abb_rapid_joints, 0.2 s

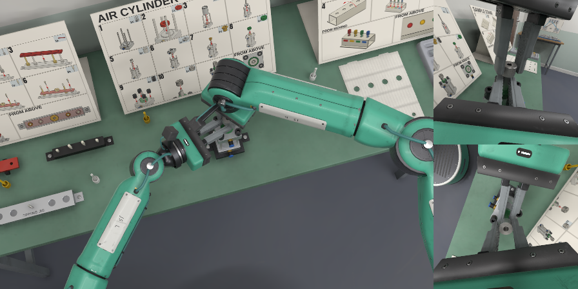R joints 101 5 -102 61 -75 85 -73, 700 28 184, 1 1 -100, 79 61 1, 24. L joints 56 36 -63 85 -46 33 -73, 699 35 151, 27 -95 -14, -96 -27 -1, 11. Torso joints 591. Camera 291 169 1373, 29 -8 -95, -28 -96 0
T_ROB_R: MoveAbsJ [100.6,4.8,-102.4,61.1,-75.4,84.6,-72.9], vmax, fine, tool0;
T_ROB_R: g_MoveTo 23.8;
T_ROB_L: MoveAbsJ [56.3,35.7,-63.1,85.4,-46.3,33.2,-73.1], vmax, fine, tool0;
T_ROB_L: g_MoveTo 11.2;
Set_torso [591.0];

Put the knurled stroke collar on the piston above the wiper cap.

T_ROB_R: MoveAbsJ [101.2,4.8,-103.9,61.2,-73.9,83.9,-42.8], vmax, fine, tool0;
T_ROB_R: g_MoveTo 0.2;
T_ROB_L: MoveAbsJ [56.2,35.7,-63.0,85.4,-46.2,33.1,-73.1], vmax, fine, tool0;
T_ROB_L: g_MoveTo 7.6;
